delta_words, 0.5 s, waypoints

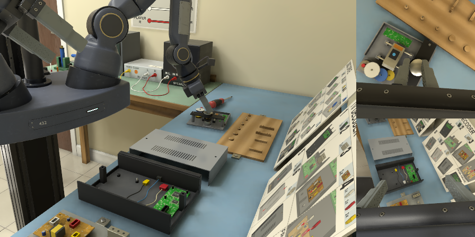R -183 91 490, 66 67 35, 67 -31 -68, 110. L 125 384 1041, 53 85 4, 8 0 -100, 22. Base. Camera 454, 2 38 92, 100 -4 0

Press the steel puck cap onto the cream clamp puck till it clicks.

R right 2 away 1 L right 2 down 1 tipaway 0 open 1 B500500500
